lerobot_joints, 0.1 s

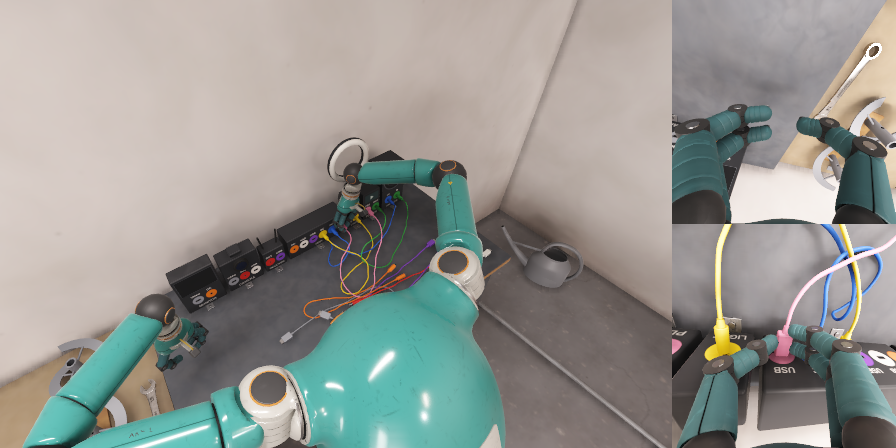R joints 98 70 -84 87 102 -67 -68, 570 -266 55, 6 17 -98, -23 96 15, 10, tips 0 -14 144, 12 12 145, -12 13 147. L joints 103 108 -82 133 95 -77 -22, 376 357 142, 11 5 -99, -33 94 1, 24, tips 0 21 130, 12 -20 131, -12 -20 131. Torso joints 427. Base. Camera -185 217 994, 60 -35 -72, -56 -83 -6
{"right_j1.pos": 98.2, "right_j2.pos": 70.4, "right_j3.pos": -84.4, "right_j4.pos": 86.6, "right_j5.pos": 102.1, "right_j6.pos": -67.3, "right_j7.pos": -67.8, "right_grip.pos": 8, "right_thumb_x.pos": 0.0, "right_thumb_y.pos": -14.4, "right_thumb_z.pos": 143.5, "right_index_x.pos": 11.5, "right_index_y.pos": 12.3, "right_index_z.pos": 145.5, "right_middle_x.pos": -11.5, "right_middle_y.pos": 12.7, "right_middle_z.pos": 146.7, "left_j1.pos": 103.4, "left_j2.pos": 107.9, "left_j3.pos": -82.0, "left_j4.pos": 132.8, "left_j5.pos": 95.3, "left_j6.pos": -76.9, "left_j7.pos": -21.9, "left_grip.pos": 19, "left_thumb_x.pos": 0.0, "left_thumb_y.pos": 21.2, "left_thumb_z.pos": 129.8, "left_index_x.pos": 11.5, "left_index_y.pos": -19.8, "left_index_z.pos": 130.7, "left_middle_x.pos": -11.5, "left_middle_y.pos": -19.8, "left_middle_z.pos": 130.7, "t1.pos": 427.3, "forward.pos": 0.0, "left.pos": 0.0, "turn_left.pos": 0.0}

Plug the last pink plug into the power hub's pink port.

{"right_j1.pos": 98.2, "right_j2.pos": 70.6, "right_j3.pos": -84.4, "right_j4.pos": 86.9, "right_j5.pos": 102.0, "right_j6.pos": -67.1, "right_j7.pos": -67.7, "right_grip.pos": 20, "right_thumb_x.pos": 0.0, "right_thumb_y.pos": -22.5, "right_thumb_z.pos": 145.5, "right_index_x.pos": 11.5, "right_index_y.pos": 21.3, "right_index_z.pos": 146.5, "right_middle_x.pos": -11.5, "right_middle_y.pos": 21.7, "right_middle_z.pos": 146.7, "left_j1.pos": 103.5, "left_j2.pos": 100.7, "left_j3.pos": -79.7, "left_j4.pos": 137.6, "left_j5.pos": 93.3, "left_j6.pos": -77.1, "left_j7.pos": -18.4, "left_grip.pos": 20, "left_thumb_x.pos": 0.0, "left_thumb_y.pos": 21.2, "left_thumb_z.pos": 129.9, "left_index_x.pos": 11.5, "left_index_y.pos": -20.1, "left_index_z.pos": 130.8, "left_middle_x.pos": -11.5, "left_middle_y.pos": -20.1, "left_middle_z.pos": 130.8, "t1.pos": 427.2, "forward.pos": -0.2, "left.pos": 0.0, "turn_left.pos": 0.0}
